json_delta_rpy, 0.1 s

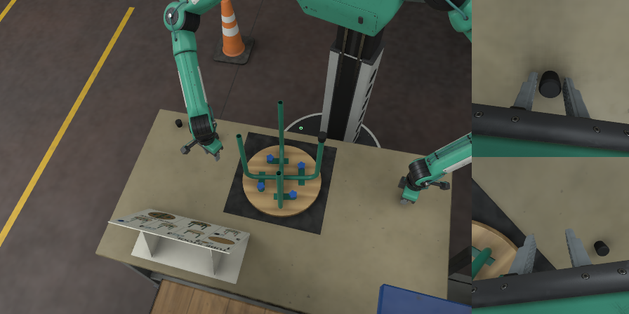R 515 -284 115, -1 1 -100, -14 -99 0, 43. L 262 409 16, 0 -1 -100, 99 13 -1, 37. Base. Camera 1001 336 1431, -35 -35 -87, -55 83 -12

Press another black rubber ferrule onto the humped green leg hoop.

{"left": {"rotation": {"roll": -0.1, "pitch": 0.2, "yaw": 0.0}, "grip": 0.16}}
